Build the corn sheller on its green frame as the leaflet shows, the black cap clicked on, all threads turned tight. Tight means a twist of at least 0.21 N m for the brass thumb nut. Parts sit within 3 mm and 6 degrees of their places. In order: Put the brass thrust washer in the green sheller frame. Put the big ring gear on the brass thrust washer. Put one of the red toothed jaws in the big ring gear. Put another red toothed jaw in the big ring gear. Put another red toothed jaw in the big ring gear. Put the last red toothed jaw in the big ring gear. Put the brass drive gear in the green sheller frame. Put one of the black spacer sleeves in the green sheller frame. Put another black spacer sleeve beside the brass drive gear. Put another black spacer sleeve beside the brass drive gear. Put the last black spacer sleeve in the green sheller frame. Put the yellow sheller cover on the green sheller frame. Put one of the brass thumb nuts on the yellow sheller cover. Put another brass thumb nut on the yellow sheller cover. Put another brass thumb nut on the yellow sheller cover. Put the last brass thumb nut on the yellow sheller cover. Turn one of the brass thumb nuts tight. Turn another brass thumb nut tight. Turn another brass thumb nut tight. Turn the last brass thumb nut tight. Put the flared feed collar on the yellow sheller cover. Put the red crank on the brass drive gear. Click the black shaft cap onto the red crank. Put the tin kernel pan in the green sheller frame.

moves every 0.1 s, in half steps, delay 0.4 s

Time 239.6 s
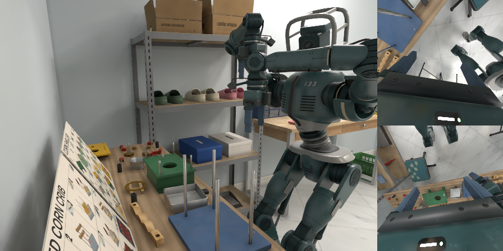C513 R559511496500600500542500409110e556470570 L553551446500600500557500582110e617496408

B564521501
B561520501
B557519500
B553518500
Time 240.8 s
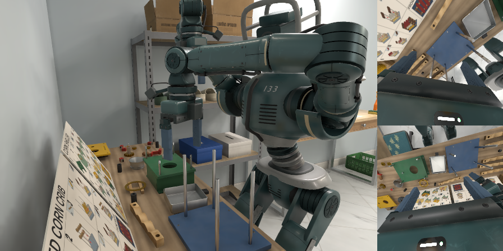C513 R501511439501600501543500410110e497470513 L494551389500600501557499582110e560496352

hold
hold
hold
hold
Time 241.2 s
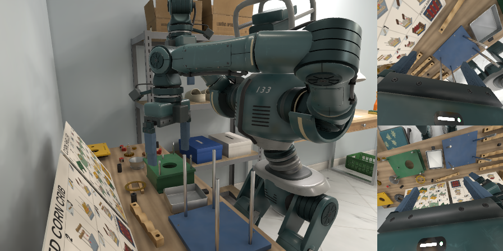C513 R494512433501600501543500410110e491470507 L487551383500600501557499582110e553496345

R484528511500510500488
R470556524500520500500
R457576533500526500500
R452586534500530500500e478526541
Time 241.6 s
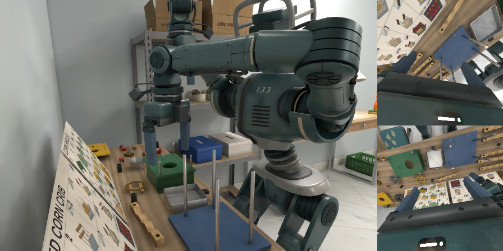C513 R494511433501600500543500410110e491470506 L488551383500600501557500582110e553496345

R450592538500532500500e479526539
R450590538500532500500e478530538
R450592538500532500500e478534533
R450590538500530500500e480534530
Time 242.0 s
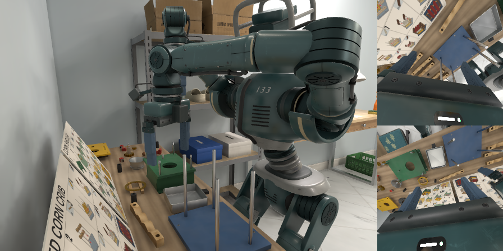C513 R488522437500600500531500405098e487474512 L487551383500600500557500582110e553496345

R451588536500530500500
R452590537500532500500
R450592538501532503500
R449592539501532503500
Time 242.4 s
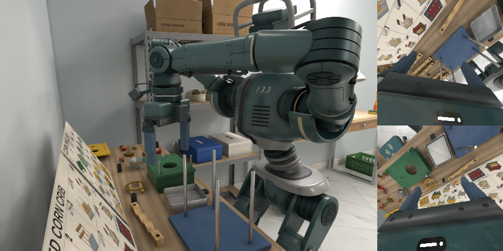C513 R477542445501600500507500400098e482481520 L487551383500600500557500582110e553496345

R450590538500532500500e476558525
R450590538500532500500e472576528
R450592538500532500500e478570524
R451590536499532502500e484566523
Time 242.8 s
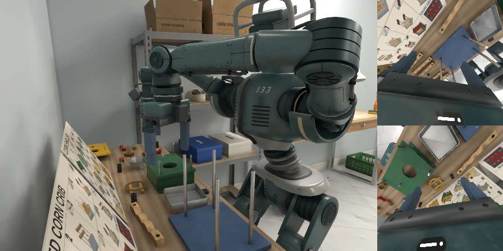C513 R467562454501600501483501401098e477489526 L487551383500600501557500582110e553496345

R455582533499528502500e488556516
R458572531500526500500e492542509
R471552522500518500500e494534506
R484530511499510502500e497522505
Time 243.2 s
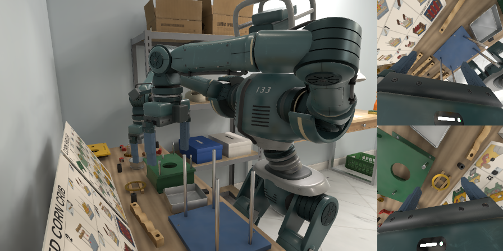C513 R456583462501600501459501409098e472503531 L487551383500600500557500582110e553496345

R492512505e500510504
hold
hold
hold
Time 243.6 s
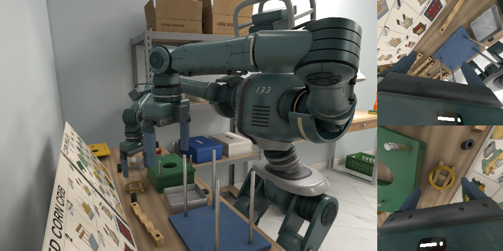C513 R447599469501600501443501418098e470514534 L487551383500600500557500582110e553496345

hold
R498520499502502501500
R496540495
R496548495
R497542498
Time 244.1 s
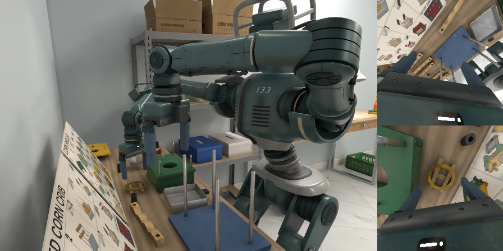C513 R446600469500600500441500419098e470515534 L488551383500600500557500582110e553496345

R500534500
R500524500
R498512499e498514499
R500504500
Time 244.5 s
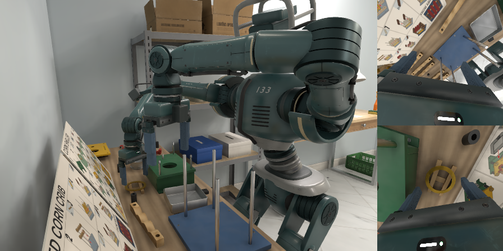C513 R446607469500600501441501420098e468518532 L487551383500600500557500582110e553496345

hold
R500500500500500500460
R500500500500502500460
R500500500500500500460
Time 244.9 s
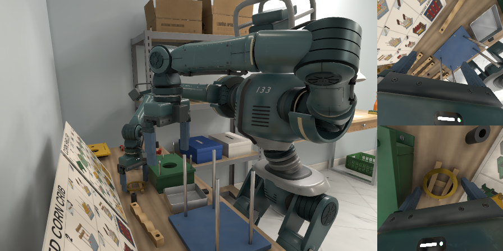C513 R445612469500600501441501420098e468521530 L487551383500600500557500582110e553496345

R500500500500500500460
R500500500500500500490
R500500500500500500490
R500500500500500500490
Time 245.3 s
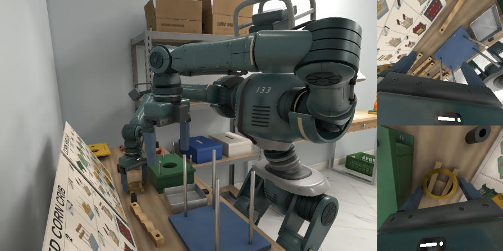C513 R445613469500600501440501420085e468522531 L487551383500600500557500582110e553496345

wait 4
R500472500
R502444501
R509420505500496500500
R518414509500492500500
R538424522501486498500
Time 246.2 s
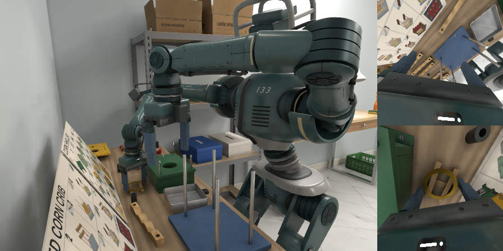C513 R446612469500600501440501420083e468522531 L487551383500600500557500582110e553496345

R558446535501482498500e528476551
R572472543500482500500e531486553
R582492546502482501500
R584502547503482499500
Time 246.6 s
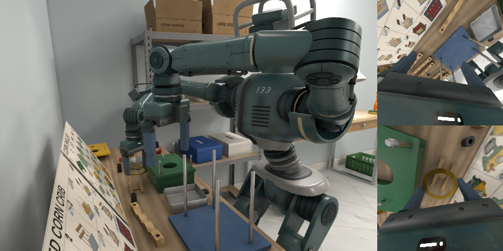C513 R448595470499600500444500417083e470516536 L487551383500600501557499582110e553496345

R582504546501482498500
R568514538501486498500e529530550
R546524528501490498500e519530530
R524526514e508522514
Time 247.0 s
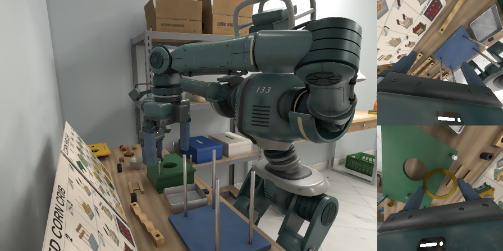C513 R465589480499600501456500410083e477513548 L488551383500600501557499582110e553496345

R507522504e501510503
R500512500
hold
hold
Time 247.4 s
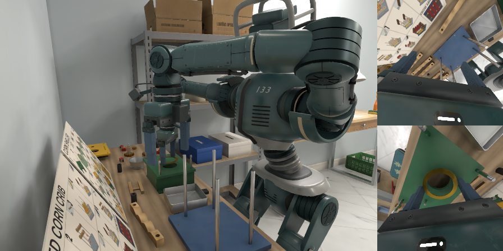C513 R478593487500600501465501406083e484518558 L488551383500600501557499582110e553496345

hold
hold
R500504500
R501508498497500501500
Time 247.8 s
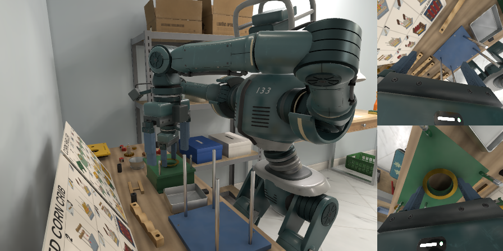C513 R478595487500600501465501406083e484520559 L488551383500600500557500582110e553496345

R501512498
R500512500
R500510500
R500506500
hold
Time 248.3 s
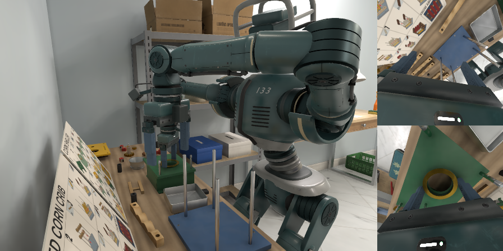C513 R478596487500600501465501406083e484520559 L487551383500600500557500582110e553496345

hold
hold
R500500500500500500513
hold
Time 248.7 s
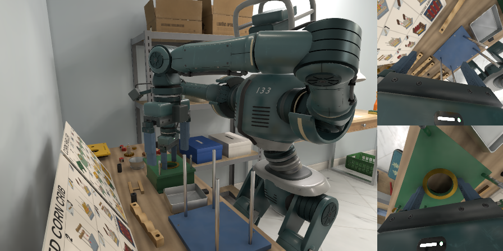C513 R478598487500600500465500406083e483521559 L488551383500600500557500582110e553496345

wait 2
R499486502
R496458502
R478440510501500503500
R447444522501498505500
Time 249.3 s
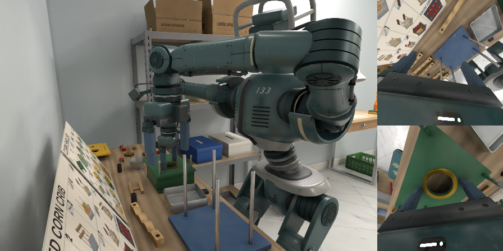C513 R478598487500600500465500406095e483521559 L488551383500600500557500582110e553496345

R422452533503498507500
R414460539504500509500
R411464540504500509460
R408470541502498508460e505492503
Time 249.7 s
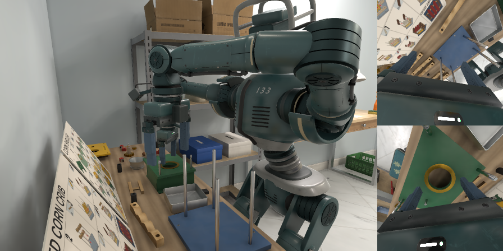C513 R476591488499600500465500406096e486520561 L488551383500600501557500582110e553496345

R406476542502498508460
R406484542504498509468
R407490543504498509500
R406494542503500511500
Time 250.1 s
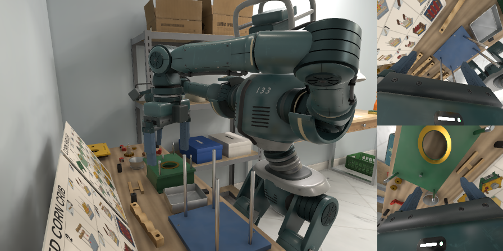C513 R458581496493600503466500406095e489520564 L488551383500600501557500582110e553496345

R403498542503500511500
R404504541504498509500
R406514542504498509500e479492476
R407522540503498511500
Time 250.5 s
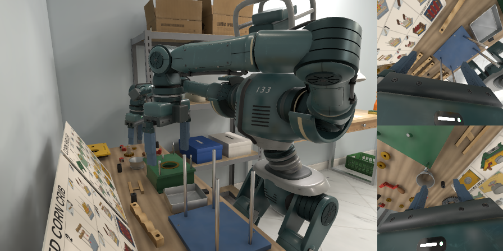C513 R437577505487599504467500406059e489518564 L488551383500600500557500582110e553496345

R410530537503500511500
R413542537503500511500
R414550535503498511500
R420556534504498509500
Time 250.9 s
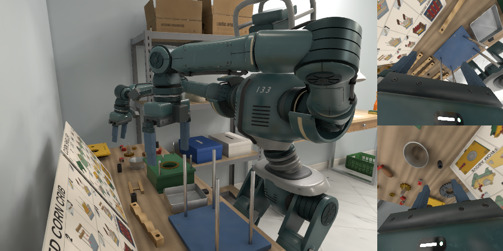C513 R416578515481598506468500405054e484517559 L488551383500600500557500582110e553496345

R426556530504498509500
R433552527504500509500
R446542521502500508500
R465528512
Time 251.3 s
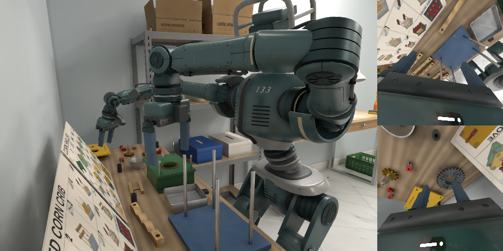C513 R397587524474596508469499405054e478520551 L487551383500600500557500582110e553496345

R484514504
R496504500501500503500
hold
hold
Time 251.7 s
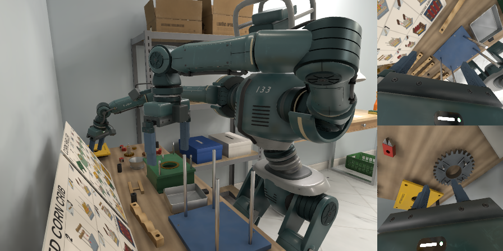C513 R383598530469594510469500405054e471527540 L487551383500600500557500582110e553496345

R500500500
hold
hold
R497520501
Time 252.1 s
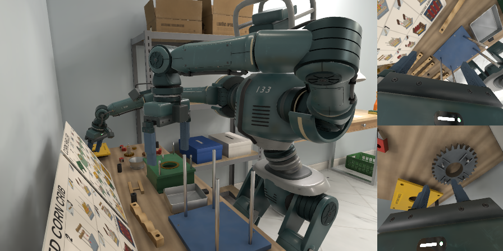C513 R381599531467594510470500405054e470529538 L488551383500600500557500582110e553496345

R496540500499498497500
R496548500
R498544499
R500538500
R500530500
R500516500
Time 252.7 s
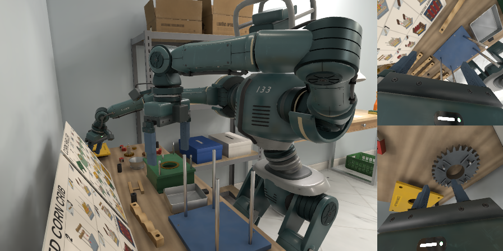C513 R380604531468594510470500405054e469531536 L488551383500600500557500582110e553496345

hold
hold
R500500500500500500460
R500500500500500500460
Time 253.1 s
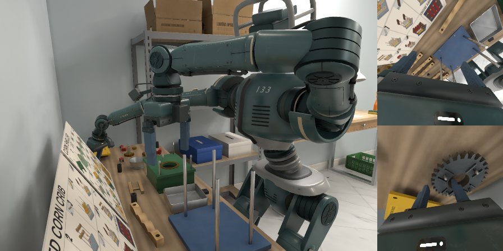C513 R380611531468594510471500404054e468537533 L488551383500600500557500582110e553496345

R500500500500500500460
R501500503502500501460
hold
hold
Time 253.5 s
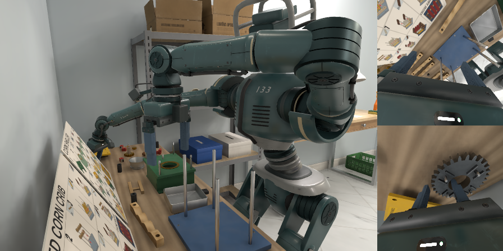C513 R380612531468594510470500404049e468537533 L488551383500600500557500582110e553496345

hold
hold
R503468499500500500500
R508434498498504499500
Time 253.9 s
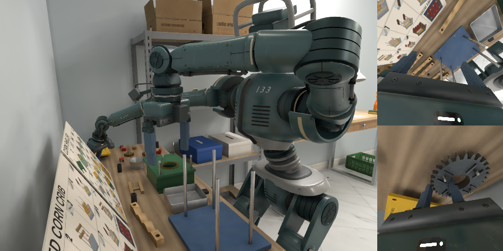C513 R380612531468594510470500405040e469537533 L487551383500600500557500582110e553496345

R517404491496516500500
R533390484492528498500e518430541
R542390481492534498500e519434539
R547398479493536496500e523442532
R556410475493538496500
